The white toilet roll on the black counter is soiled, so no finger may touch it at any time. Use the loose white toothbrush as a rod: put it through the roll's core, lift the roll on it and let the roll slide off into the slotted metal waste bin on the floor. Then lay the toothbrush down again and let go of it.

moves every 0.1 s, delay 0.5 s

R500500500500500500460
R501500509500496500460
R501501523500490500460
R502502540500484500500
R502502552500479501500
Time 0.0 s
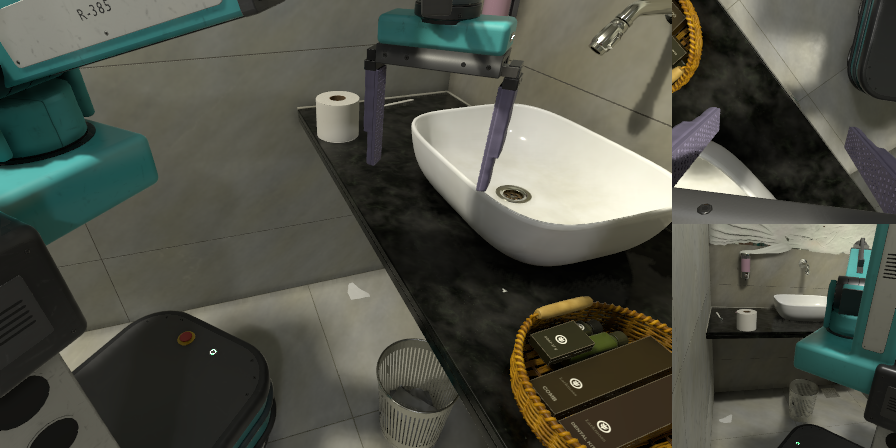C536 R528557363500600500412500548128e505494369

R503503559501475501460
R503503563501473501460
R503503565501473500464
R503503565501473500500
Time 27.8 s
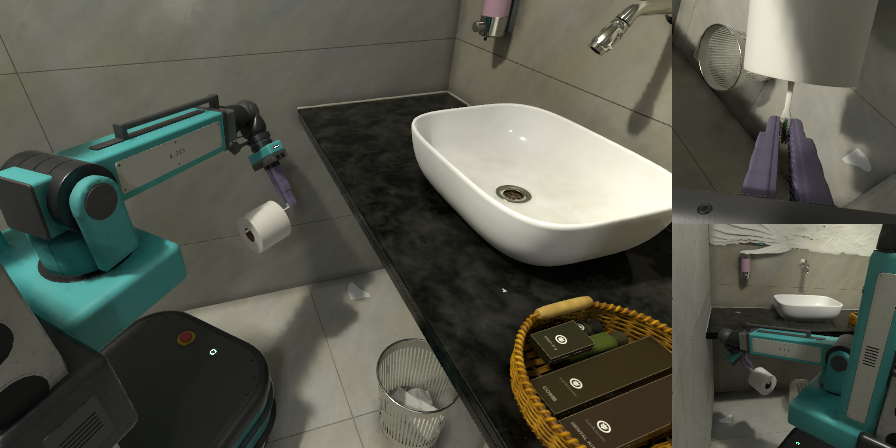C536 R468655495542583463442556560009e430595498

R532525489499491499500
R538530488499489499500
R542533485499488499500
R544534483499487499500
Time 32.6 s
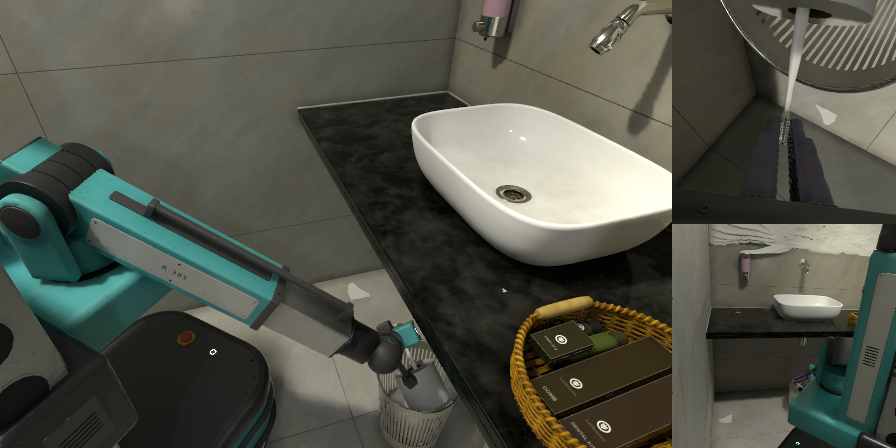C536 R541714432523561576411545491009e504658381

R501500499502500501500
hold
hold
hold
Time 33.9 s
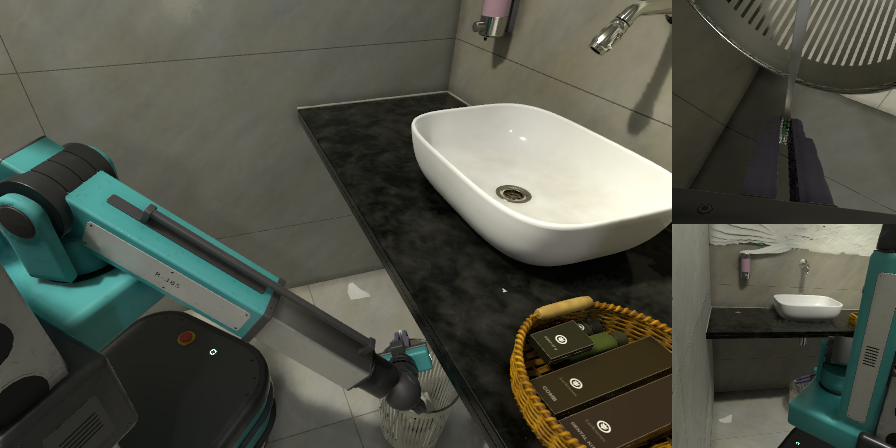C536 R542715429516550585407535496009e511666373

R464501530477497506500
R461503533480497506500
R459505536482496506500
R456505538483495506500
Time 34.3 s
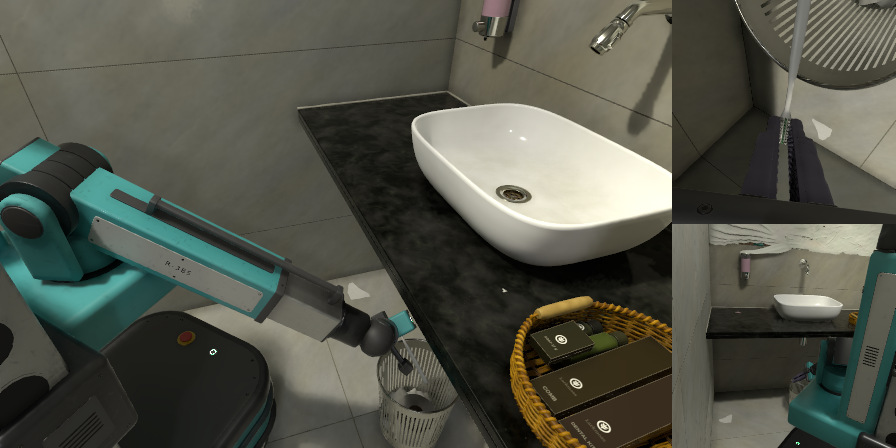C536 R539710433530570564416552483009e497648390

R455503539483495506500
R454500538484495506500
R453495537484496505500
R454487535484497504500
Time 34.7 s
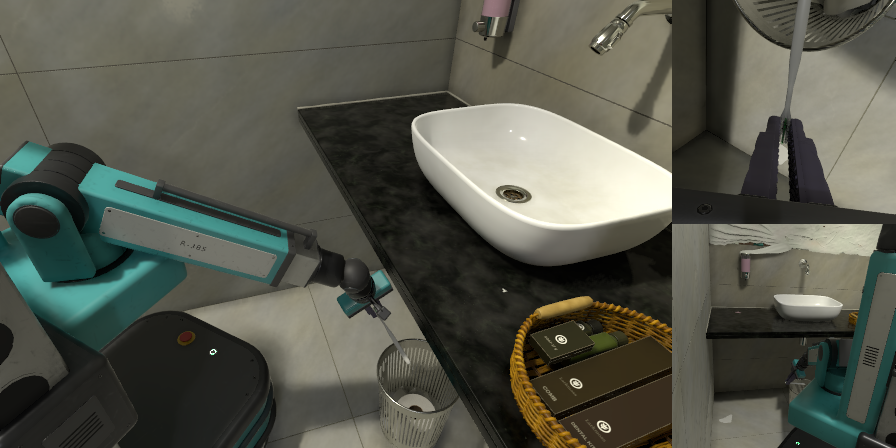C536 R525709445525589539415539464009e486635414

R456479534484498503500
R459470532485498501500
R463461530486499499500
R468454526487500498500
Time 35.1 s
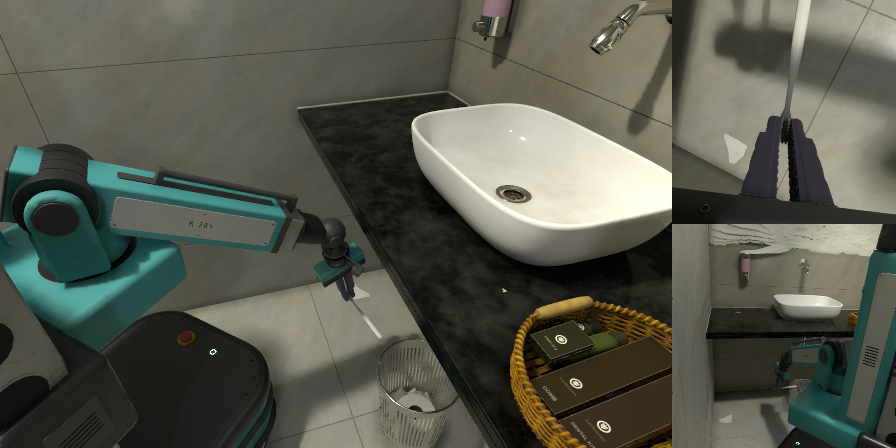C536 R506710462516597516416522450009e475631440

R472449524489501497500
R476445522491501496500
R480442520492501495500
R482440518493501496500
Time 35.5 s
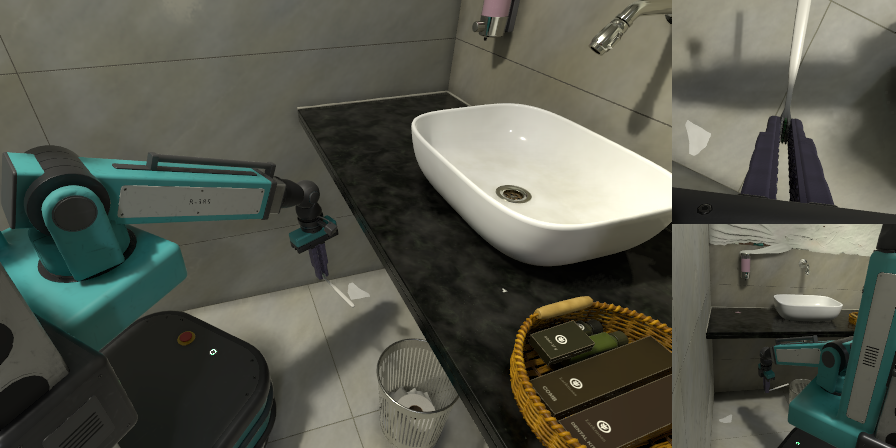C536 R487702476513599493418507444009e461623465

R484439517494501496500
R486438515496500497500
R488438514497499497500
R490437513498498499500
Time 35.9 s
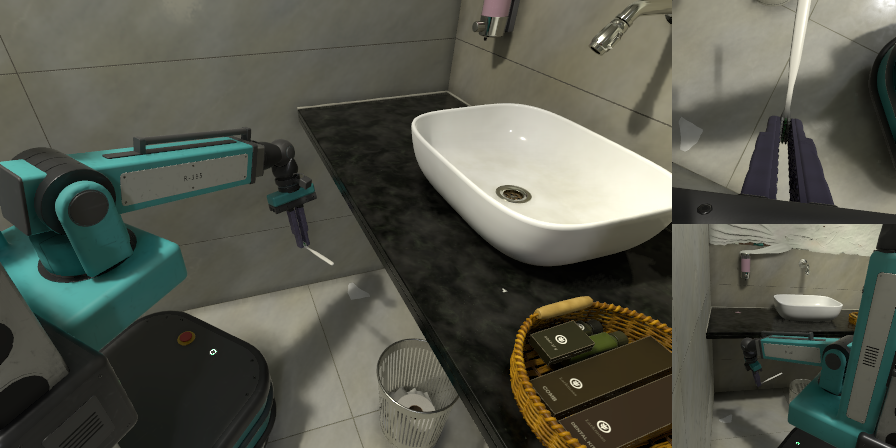C536 R475681486519596477418503444009e448608482

R493437513498496500500
R498437514499493502500
R503438516499490504500
R511440520500485507500
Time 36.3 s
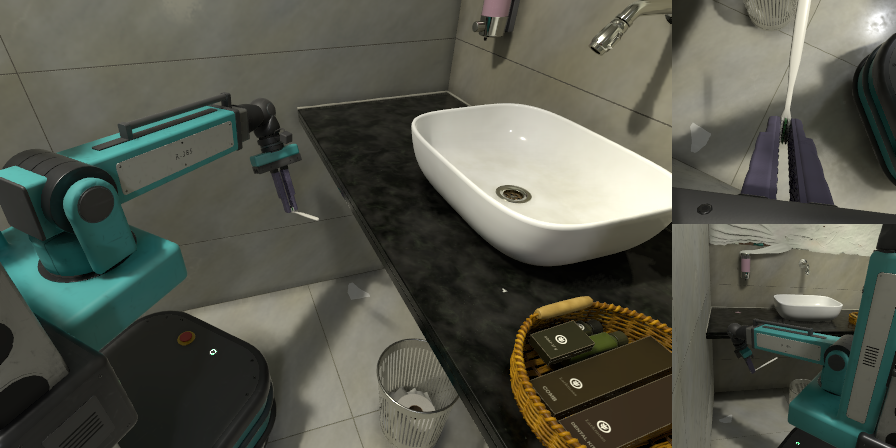C536 R468655493525592469417504444009e439589493

R519444524501481509500
R529452529501476511500
R538461532501472511500
R545472534502470511500
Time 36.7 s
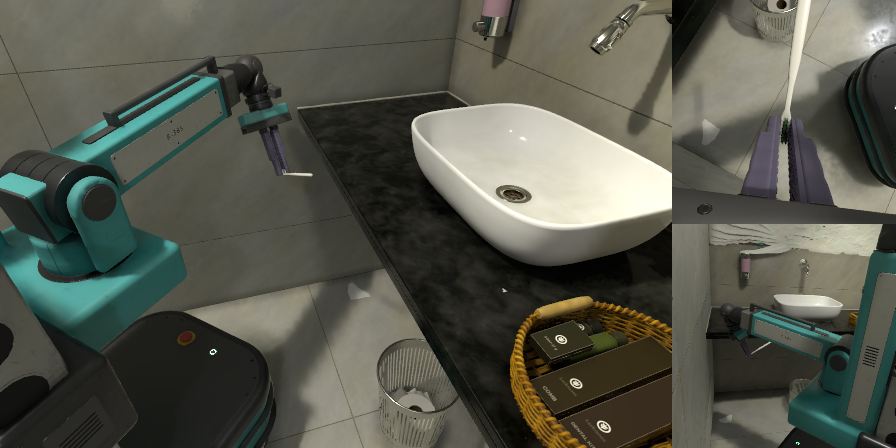C536 R464628499528591469421503439009e435568498

R548481535502469510500
R551490536503469510500
R553495537503470509500
R554500536503470509500
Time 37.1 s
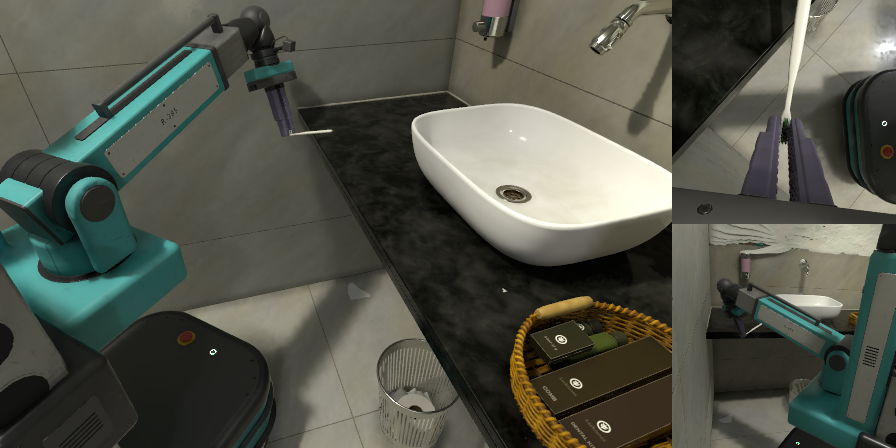C536 R470605509524594476439495421009e443546504

R554504536504471508500
R553506536504472508500
R551508535504473507500
R544513531503477506500
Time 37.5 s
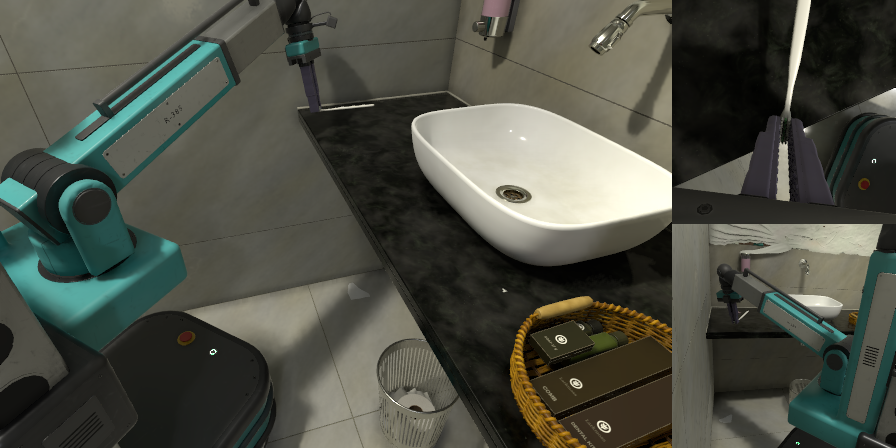C536 R490596524516598487480490402009e465535513

R534518525503482505500
R520520515502489503500
R508520506501495501500
R501512501
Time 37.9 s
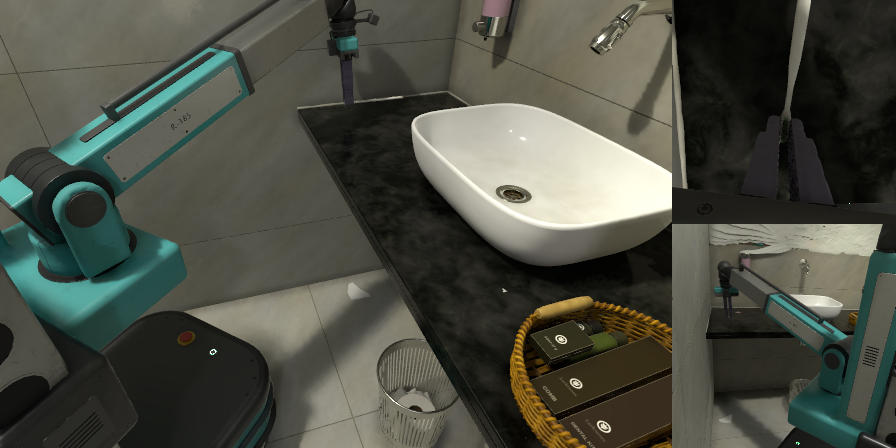C536 R512597539507600496523494403009e492534523

R500505500
hold
hold
R499501499499500501516
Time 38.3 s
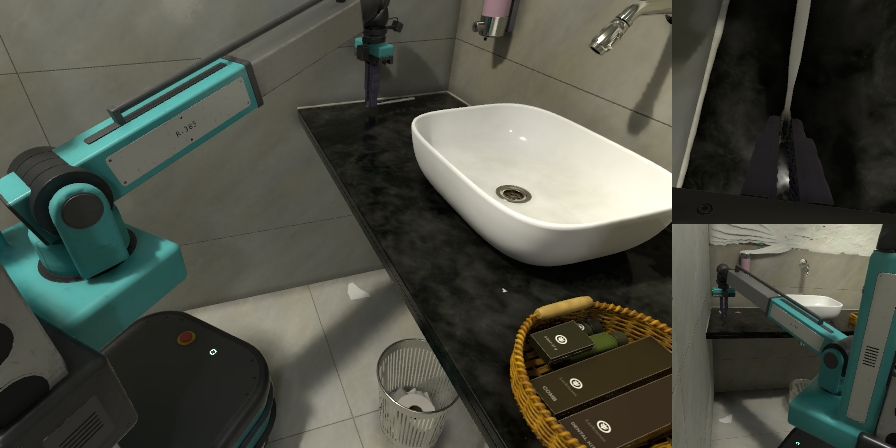C536 R527604550499600500548500412009e511539532

hold
hold
R500500500
hold
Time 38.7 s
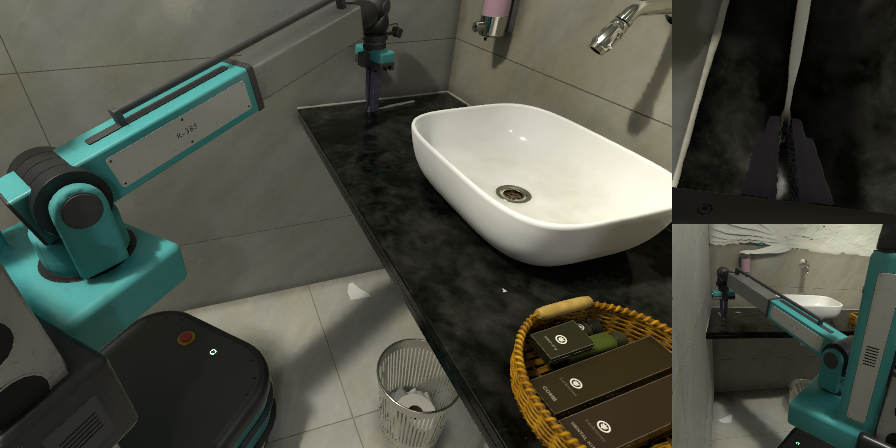C536 R527607550501600501549501413009e511542531

hold
hold
R500495500
R500488500500500500535
